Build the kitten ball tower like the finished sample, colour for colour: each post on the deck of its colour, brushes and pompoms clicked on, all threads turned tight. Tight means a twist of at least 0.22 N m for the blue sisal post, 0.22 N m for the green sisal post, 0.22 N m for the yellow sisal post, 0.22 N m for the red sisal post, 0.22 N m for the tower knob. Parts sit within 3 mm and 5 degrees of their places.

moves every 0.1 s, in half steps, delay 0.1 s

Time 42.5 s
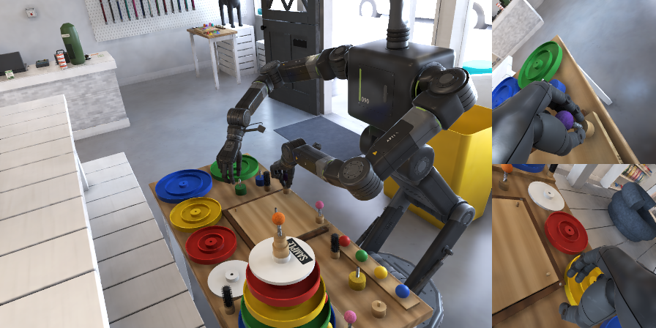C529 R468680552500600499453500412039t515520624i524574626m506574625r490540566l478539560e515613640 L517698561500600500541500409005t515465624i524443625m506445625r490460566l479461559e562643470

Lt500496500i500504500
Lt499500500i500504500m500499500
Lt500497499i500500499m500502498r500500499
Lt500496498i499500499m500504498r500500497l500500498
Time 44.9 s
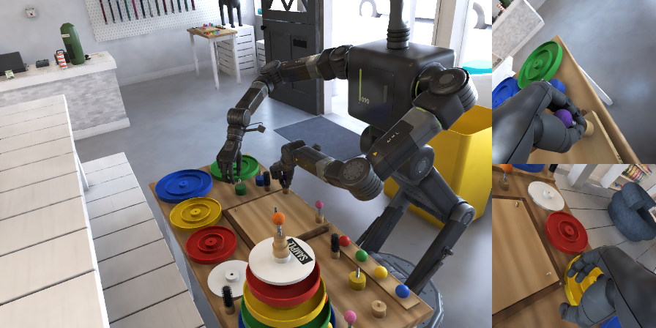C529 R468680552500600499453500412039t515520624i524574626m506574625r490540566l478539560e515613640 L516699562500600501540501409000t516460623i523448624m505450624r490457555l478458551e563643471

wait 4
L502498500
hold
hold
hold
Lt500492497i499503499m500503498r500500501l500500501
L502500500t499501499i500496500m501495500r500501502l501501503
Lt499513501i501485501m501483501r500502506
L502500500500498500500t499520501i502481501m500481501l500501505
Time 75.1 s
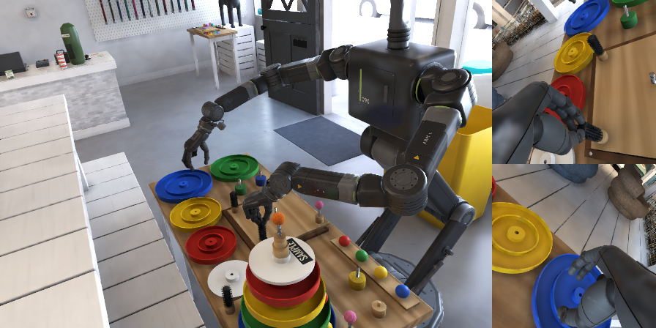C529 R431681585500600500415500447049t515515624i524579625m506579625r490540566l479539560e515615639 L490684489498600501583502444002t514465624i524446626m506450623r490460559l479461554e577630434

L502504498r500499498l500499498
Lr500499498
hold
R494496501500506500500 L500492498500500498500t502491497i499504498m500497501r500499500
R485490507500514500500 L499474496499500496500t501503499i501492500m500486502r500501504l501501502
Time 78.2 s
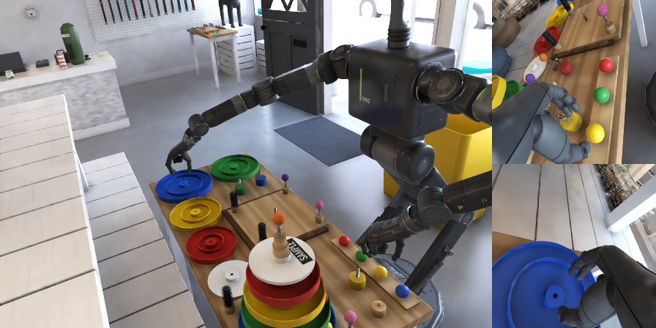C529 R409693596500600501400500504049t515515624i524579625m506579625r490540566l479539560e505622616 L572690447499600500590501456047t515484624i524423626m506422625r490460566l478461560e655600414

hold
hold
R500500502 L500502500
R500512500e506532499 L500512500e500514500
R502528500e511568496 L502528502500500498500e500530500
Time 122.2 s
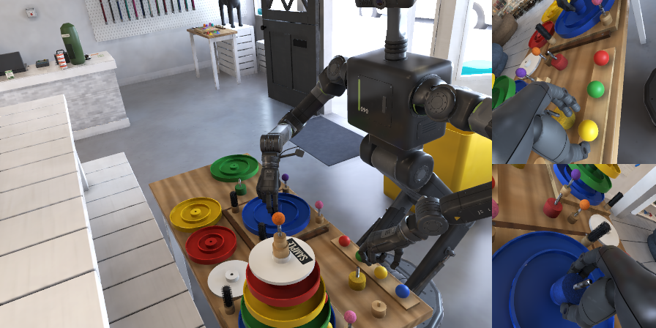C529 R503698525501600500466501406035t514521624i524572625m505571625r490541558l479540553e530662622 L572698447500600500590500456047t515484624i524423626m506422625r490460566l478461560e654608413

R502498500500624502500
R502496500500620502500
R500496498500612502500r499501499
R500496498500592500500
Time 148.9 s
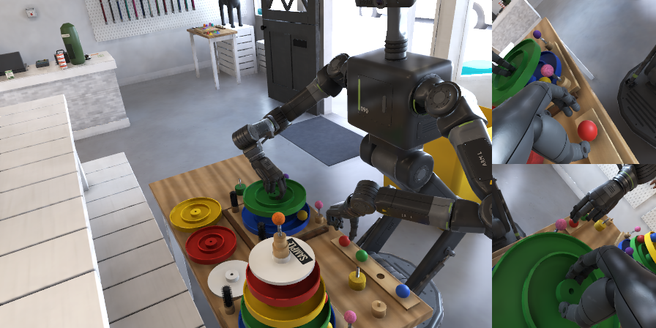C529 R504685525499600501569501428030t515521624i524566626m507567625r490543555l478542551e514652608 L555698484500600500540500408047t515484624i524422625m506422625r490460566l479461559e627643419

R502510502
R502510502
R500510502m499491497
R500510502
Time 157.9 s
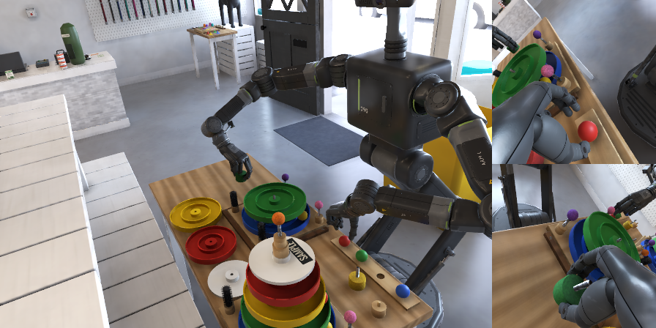C529 R475686569499600500590501457036t515520624i523571626m506571625r490541557l479541552e504614626 L555698484500600500540500408047t515484624i524422625m506422625r490460566l479461559e627643419

R557450424502416500500r499501499l500501499e469484428 Le497494496
R561462420500416500500e469490420
R562470417500418498500m500487495r500502499e472492412
R562478417502418498500e476494405
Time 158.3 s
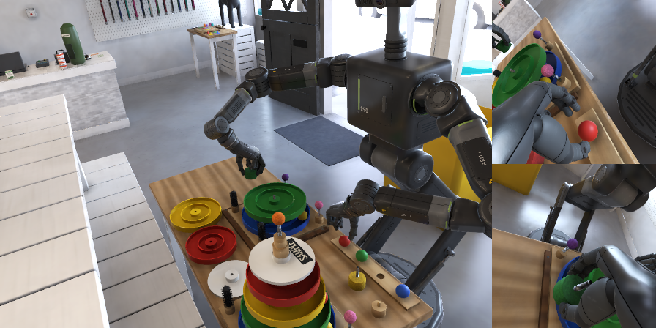C529 R487678554499600499599501515035t515520624i523571626m506571625r490542556l478542551e498612611 L555698484500600500540500408047t515484624i524422625m506422625r490460566l479461559e626642418

R564482415502418500500e481494396
R563486413500416500500e488492392
R562492417500420500500e494478389
R561496420500422500500e502472386
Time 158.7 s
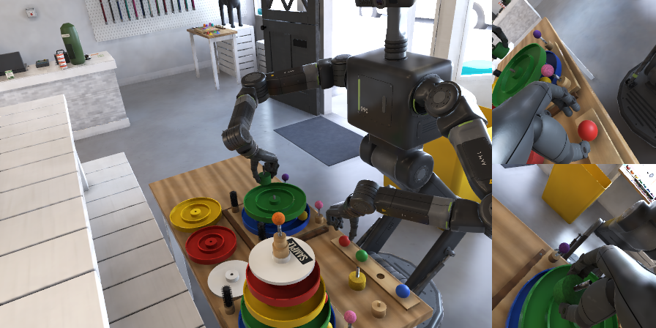C529 R500675536500600500574500567035t515520624i523571626m506570625r490543556l478542551e495609589 L555698484500600500540500408047t515484624i524422625m506422625r490460566l479461559e626642418

R549504436500434500500e507470403
R532514462500452498500e509482435
R514514485498474498500
R504508499498490500500
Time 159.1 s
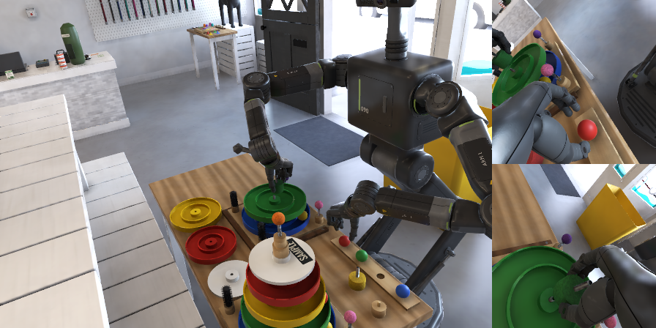C529 R507677527500600500546500589035t515520624i523571626m506570625r490543556l478542551e496605575 L555698483500600500540500408047t515484624i524422625m506422625r490460566l479461559e626642418

hold
hold
hold
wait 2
R501498504
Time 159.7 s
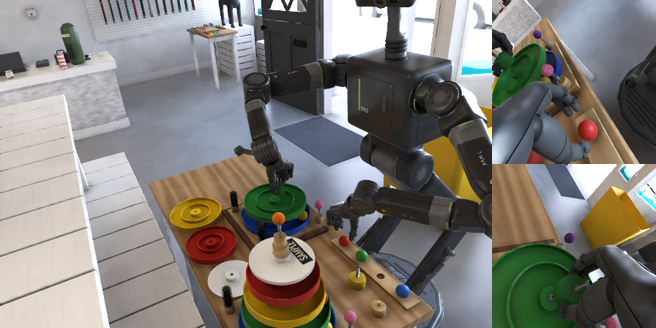C529 R507678527500600499544501590035t515520624i523571626m506570625r490543556l478542551e497606574 L555698483500600500540500408047t515484624i524422625m506422625r490460566l479461559e626642418

hold
R501498504
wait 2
R498498502
R494500501
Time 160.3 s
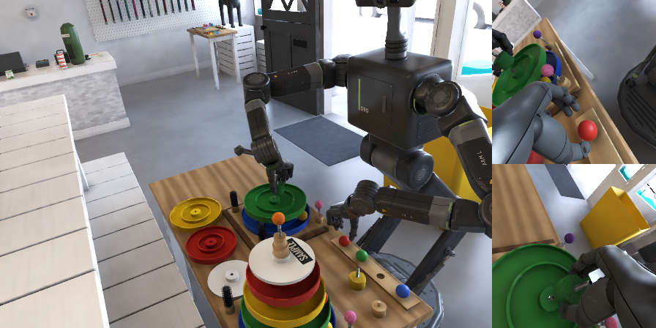C529 R507678527500600499544501590035t515520624i523571626m506570625r490543556l478542551e496606574 L555698483500600500540500408047t515484624i524422625m506422625r490460566l479461559e626642418

R490502500
R489502498
R489502498
R489502498
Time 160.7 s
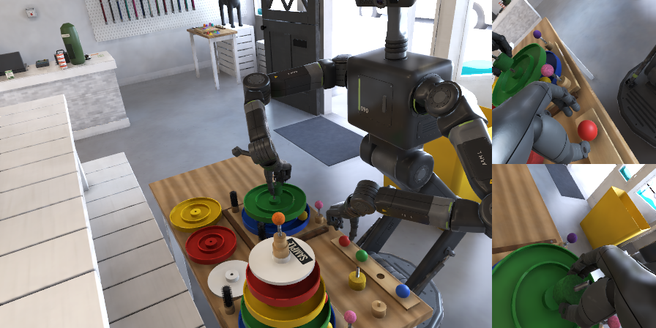C529 R504679526500600499545501590035t515520624i523571626m506570625r490543556l478542551e497606574 L555698483500600500540500408047t515484624i524422625m506422625r490460566l479461559e626642418

R492504499
R496506501
R500508502
R500508502
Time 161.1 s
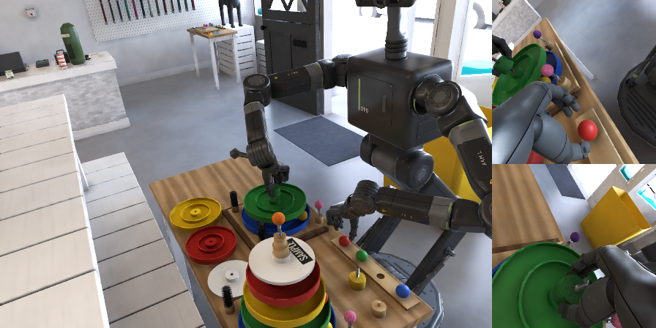C529 R503681526500600499544501590035t515520624i523571626m506570625r490543556l478542551e497607573 L555698483500600500540500408047t515484624i524422625m506422625r490460566l479461559e626642418

R500510502
R500510502
R502510502
R502510502
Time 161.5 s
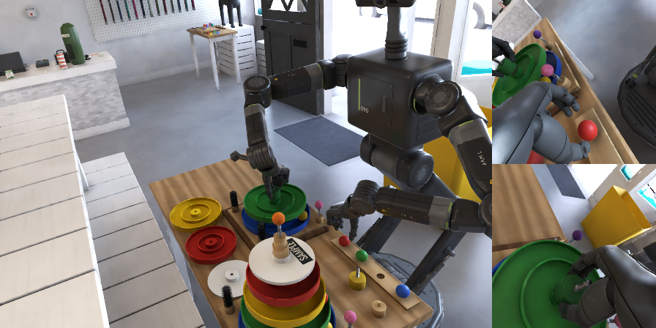C529 R503683526500600499544501590035t515520624i523571626m506570625r490543556l478542551e497608573 L555698483500600500540500408047t515484624i524422625m506422625r490460566l479461559e626642418

R500508502
R500504502
hold
hold
R500502502500516500500t502527493i499487497m499488496
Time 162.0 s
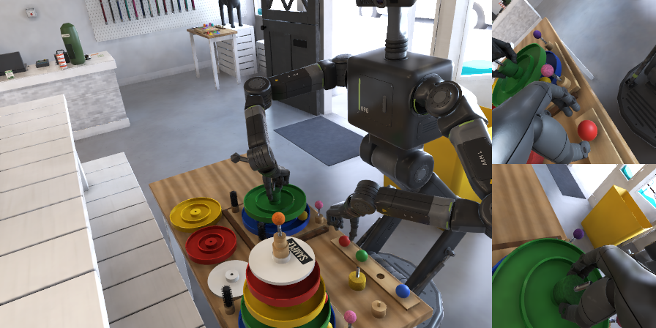C529 R503684526500600500544500590035t515520624i523570625m506570625r490543556l478542551e497609572 L555698484500600500540500408047t515484624i524422625m506422625r490460566l479461559e626642418

R500502502500538500500t502525493i499488497m499489496e498504513
R500502502498566500500t502524494i499489497
R500502502498588500500t502523494m500490496
R500502502498606500500t502522495m500490497e491514563
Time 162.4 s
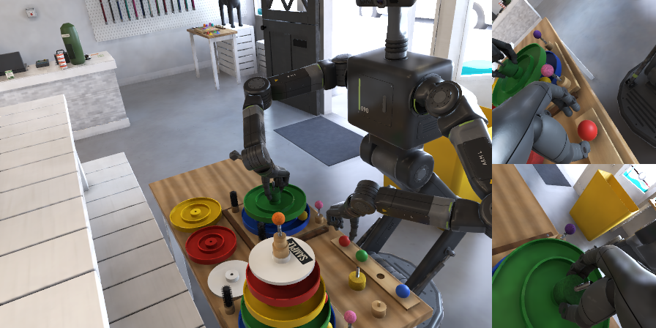C529 R503684526499600500564500577035t515520624i524570625m506571625r490543556l478542551e497610575 L555698483500600500540500408047t515484624i524422625m506422625r490460566l479461559e626642418

R500500502500612500500
R500500502500616500500t502521495i498490498e496506588
R500500502498614500500
R500500502498616500500e507498604
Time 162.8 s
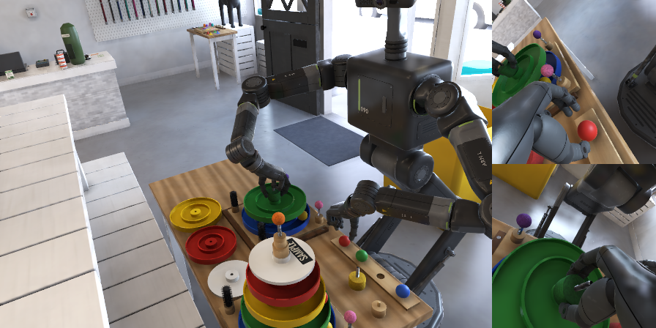C529 R503684526499600501600501502036t515520624i524571625m506571625r490543556l478542551e496613594 L555698484500600500540500408047t515484624i524422625m506422625r490460566l479461559e626642418

R500500502498616500500
R498500502498616500500e518488598
R498500502498614500500
R498500502498596500500e513462559
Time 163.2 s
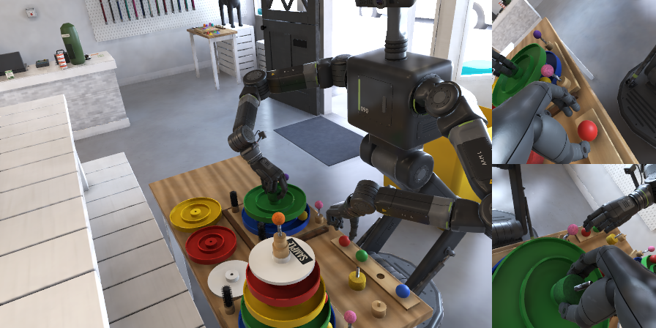C529 R503684525499600501577501436036t515520624i524571625m506571625r490543556l478542551e498612609 L555698484500600500540500408047t515484624i524422625m506422625r490460566l479461559e626642418

R498500502498578500500
R498500502500568500500
R498500502500564500500
R498500502500560500500e506494513
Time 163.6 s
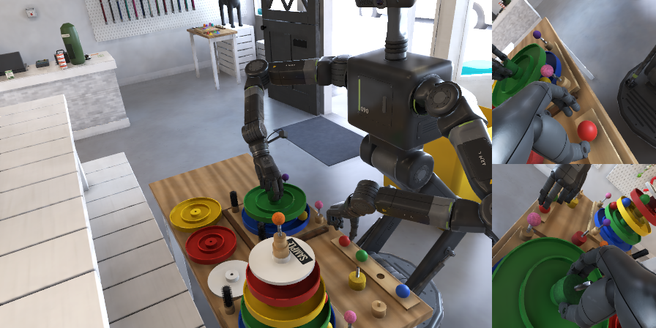C529 R503684525500600501523501403036t516520624i524571625m506571625r490543556l478542551e500603619 L555698484500600500540500408047t515484624i524422625m506422625r490460566l479461559e626642418

R500500502500558500500
R500500502500560500500t501520496
R500502502500566500500
R498502502500578500500
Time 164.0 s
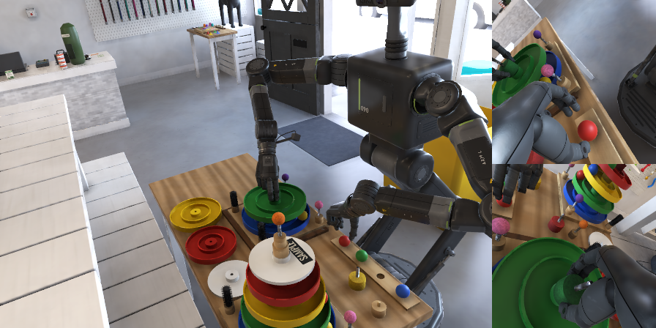C529 R503684525500600501487501401036t516520624i524571625m506571625r490543556l478542551e501606621 L555698484500600500540500408047t515484624i524422625m506422625r490460566l479461559e626642418

R498500502500590500500
R498500502500602500500e494556456
R498500502500610500500
R498500502500610500500e486550413
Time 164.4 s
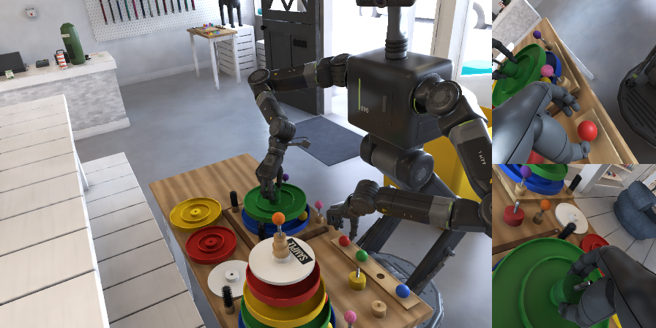C529 R503684525501600500426500432036t516520624i524571626m506571625r490543556l478542551e501620616 L555698484500600500540500408047t515484624i524422625m506422625r490460566l479461559e626642418

R498500502502602500500
R498500502502580502500
R498500502502556502500
R499500504502530500500
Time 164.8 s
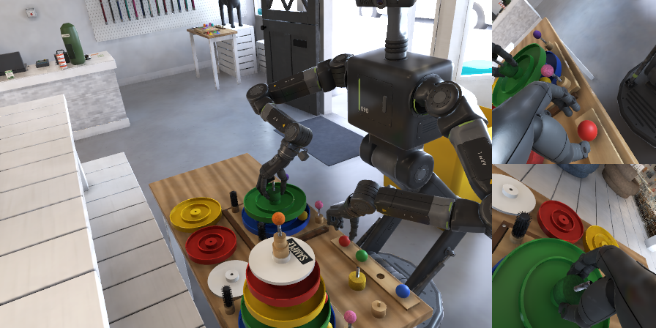C529 R503684525500600500401500490036t516520625i524571625m506571625r490543556l478542551e500628601 L555698484500600500540500408047t515484624i524422625m506422625r490460566l479461559e626642418

hold
R501500504500502500500
hold
Rt500521495
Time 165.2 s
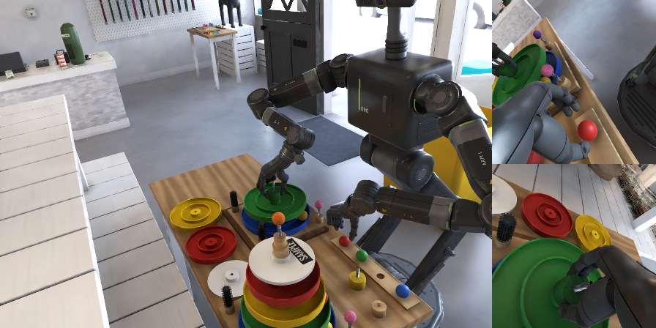C529 R503684525500600500400500499036t516520625i524571625m506571625r490543556l478542551e500629600 L555698484500600500540500408047t515484624i524422625m506422625r490460566l479461559e626642418

Rt500511498i499495499m500495499
R498500502500496500500t500499500i500499500m500499500
R498500502500486500500i500501500m500501500
R500500502500472500500t500499500i500502500m500502500e496480523
R500498502500448500500t500499500i500503500m500503500
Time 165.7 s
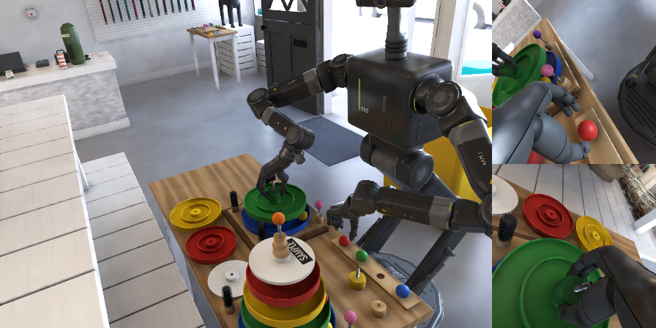C529 R503684525500600500400500493039t516517625i524572626m506571625r490543556l478542551e500627602 L555698484500600500540500408047t515484624i524422625m506422625r490460566l479461559e626642418

R500498502500422500500t499498500i500503500m500503500
R500498502500402500500t499496500i500505500m500505500r500499504l500499503e508450588
R500498502500390500500t499498500
R502496502500390498500t499500500r500497504l501498506
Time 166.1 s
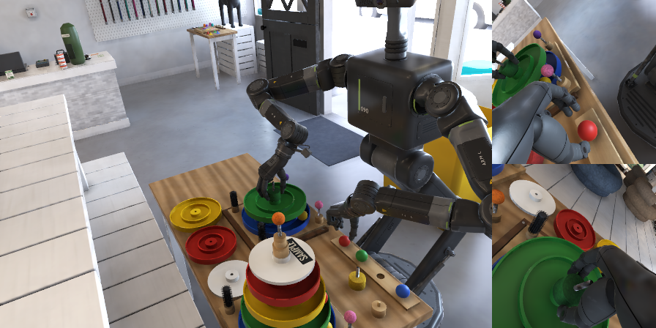C529 R503685526500600501419501441047t516514625i524577626m506576625r490542558l478541553e501618617 L555698484500600500540500408047t515484624i524422625m506422625r490460566l479461559e626642418

R502496500498398498500m501501500r500499505l500499503e506438544
R500496500498408498500r500499505l500500503
R498496498498422500500r500500504l500500502e491430496
R500496498498436498500
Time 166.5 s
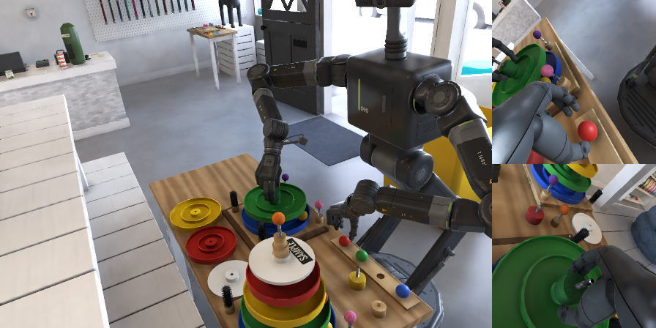C529 R503685526500600502476502403048t515515625i524578626m506578625r490540564l478540557e501606621 L555698484500600500540500408047t515484624i524422625m506422625r490460566l479461559e626642418

R500496498498446498500
R498496500498448500500l501500501
R498498500500444500500
R500498500500438500500l500499501e495520485
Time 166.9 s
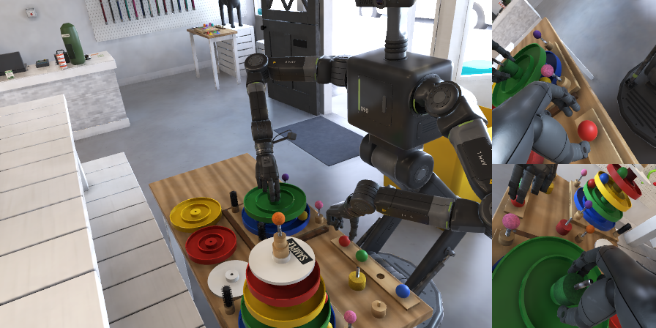C529 R503684526499600501515501401048t515515625i524578626m507578625r490540565l479540559e499600617 L555698484500600500540500408047t515484624i524422625m506422625r490460566l479461559e626642418

R504498499500436500500
R504496499498432500500
R504498501500416498500
R502498502500398498500e485530431
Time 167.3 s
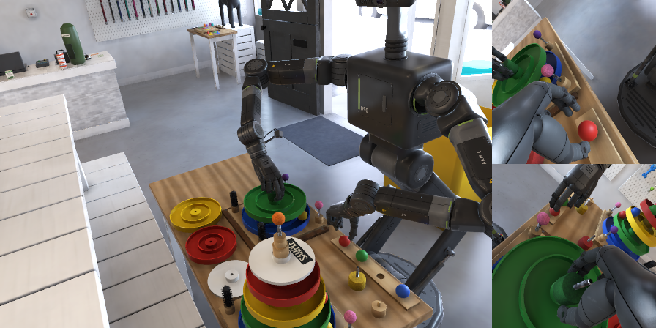C529 R503684526499600501557501418048t515515625i524578626m507578625r490540566l478539560e498607612 L555698484500600500540500408047t515484624i524422625m506422625r490460566l479461559e626642418

R502498500500386500500
R500498500500384500500e486508401
R500498500500382500500
R500498500500384502500e498498399
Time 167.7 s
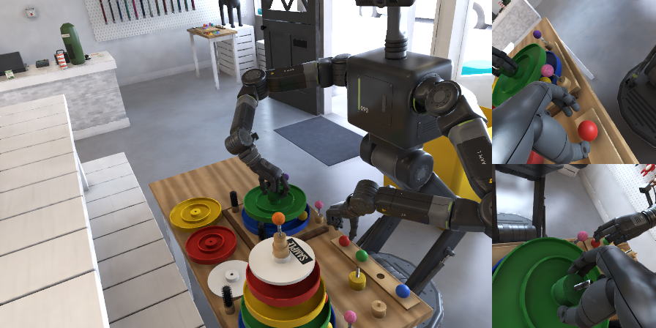C529 R503684526500600500596500473048t515515625i524578626m507578625r490540566l478539560e496610598 L555698484500600500540500408047t515484624i524422625m506422625r490460566l479461559e626642418

R500498502500384502500
R501498504500386502500e507488415
R501500504500388502500
R498498502500398502500e508480442
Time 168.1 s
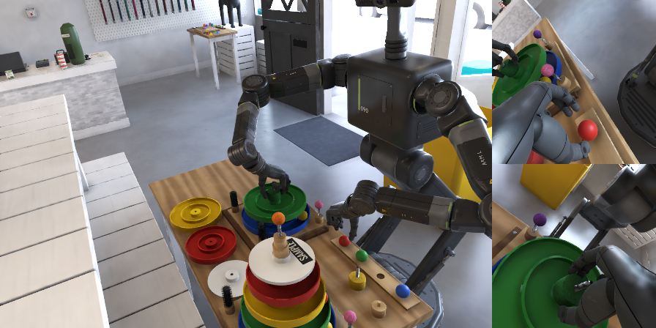C529 R503684525501600499581500559048t515515625i524578626m507578625r490540566l478539560e496608576 L555698483500600500540500408047t515484624i524422625m506422625r490460566l479461559e626642418

R500498502502420502500
R500496502500444502500
R500498502500470502500
hold
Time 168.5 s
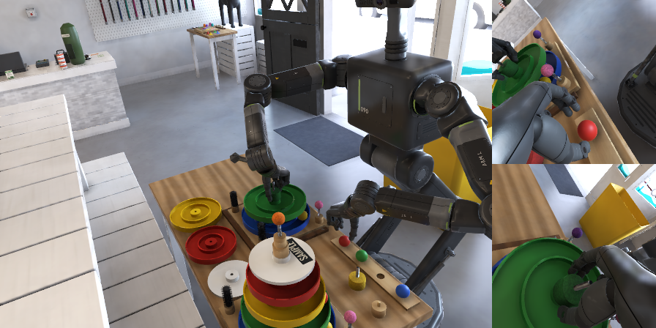C529 R503684525500600500543500590048t515515625i524578626m507578625r490540566l478539560e497606571 L555698483500600500540500408047t515484624i524422625m506422625r490460566l479461559e626642418

hold
hold
R500498502500502500500t500506500i500494500m500495500
R500498502500504500500
R500498502500506500500t500505500i500494500m500495500
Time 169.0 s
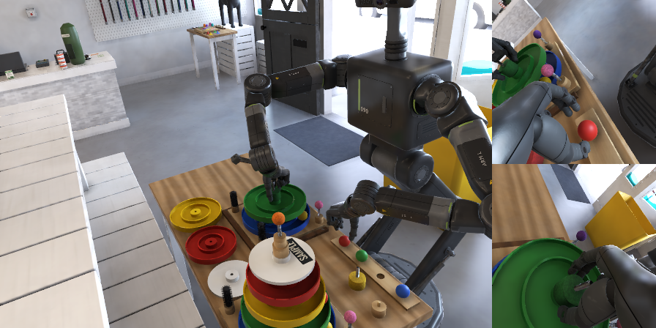C529 R503684525500600500540500592042t515518625i524575626m507575625r490540566l478539560e497606570 L555698483500600500540500408047t515484624i524422625m506422625r490460566l479461559e626642418

R501498504498508500500t500500499m499500500
R500498502498520500500t501508499i499496499m500496499l501500499
R500498502500538500500t502516497i499493498m500493498r500500497l501501497
R500498502500566500500e495508527
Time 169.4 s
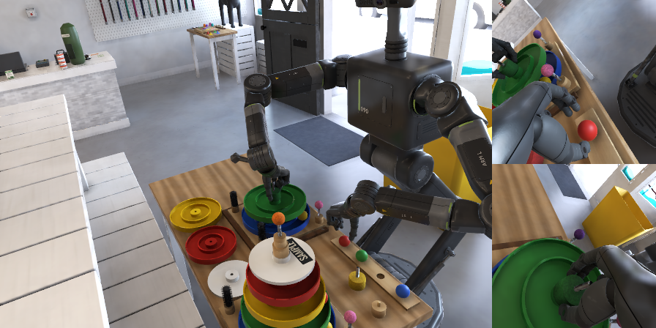C529 R503684525500600500549501587039t515519624i524572626m506574625r490540565l479539559e497607572 L555698484500600500540500408047t515484624i524422625m506422625r490460566l479461559e626642418

R500498502500588500500r500500497l501500497
R502498502498604500500r500500497l500500498e491510563
R500498502498612500500i499493499l500500498
R500498502498614500500r499500497l500500498e496504588
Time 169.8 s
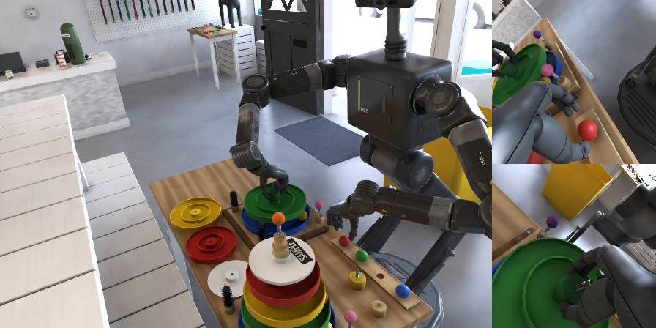C529 R503684525499600500587501550037t515521624i524572625m506574625r491540562l479539556e496609579 L555698483500600500540500408047t515484624i524422625m506422625r490460566l479461559e626642418

R500498502500616500500
R500498502500616500500t501515497i498491499m500492498r500501497l500501498e504496601
R500498502498610500500t501517496i498490498m499491497l500501498
R500498500498584500500t502519496i498489498m499490497r500501498e509486574
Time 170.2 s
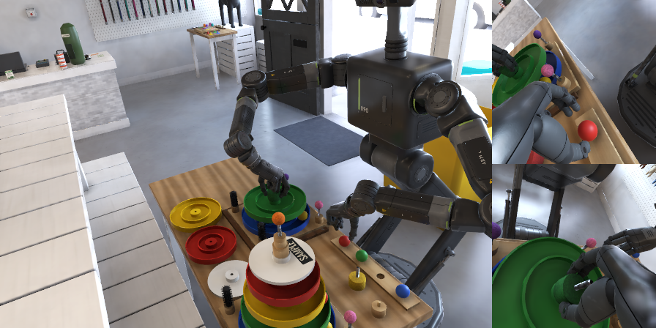C529 R503684526499600501596501471037t515521624i524572626m506574625r490540559l479540553e496610598 L555698484500600500540500408047t515484624i524422625m506422625r490460566l479461559e626642418

R500498500498556500500r499501499l500501499
R500498500500542500500l500501499
R500498500500538500500r500501499l500501499
R500498500498538500500
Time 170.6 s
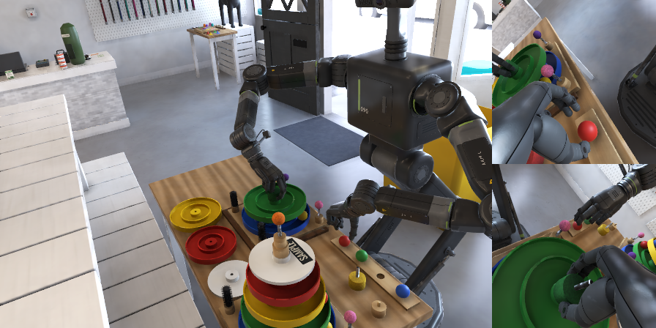C529 R503684526500600501569501428036t516521624i524572626m506573625r490542557l478541551e498607611 L555698484500600500540500408047t515484624i524422625m506422625r490460566l479461559e626642418

R500498500498538500500
R498498500500544502500e506474519
R498498500502552502500e502454510
R498498500500556502500t500519495r500501500
